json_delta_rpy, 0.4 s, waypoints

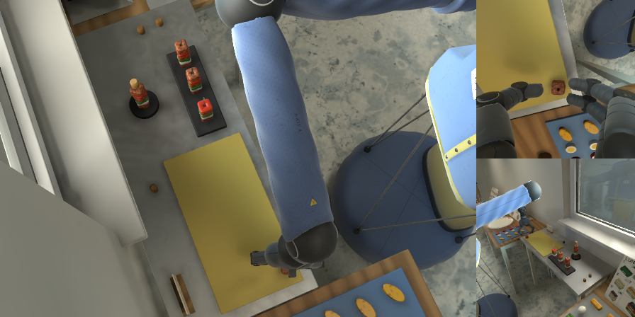R 584 223 62, 0 -1 -100, -99 11 0, 40, tips 0 -32 159, 15 31 160, -15 30 160. Base. Camera 717 325 1342, -4 -28 -96, -99 15 0

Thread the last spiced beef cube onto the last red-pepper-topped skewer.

{"arm": {"position": {"x": -5.9, "y": 17.8, "z": -10.1}, "rotation": {"roll": 0.3, "pitch": -0.2, "yaw": 0.0}, "thumb": {"thumb_x": 0.0, "thumb_y": 0.1, "thumb_z": 0.0}, "index": {"index_x": 0.0, "index_y": 0.2, "index_z": 0.3}, "middle": {"middle_x": 0.0, "middle_y": -0.4, "middle_z": 0.1}}, "base": {"forward": -0.2, "left": 0.1, "turn_left": 0.0}}
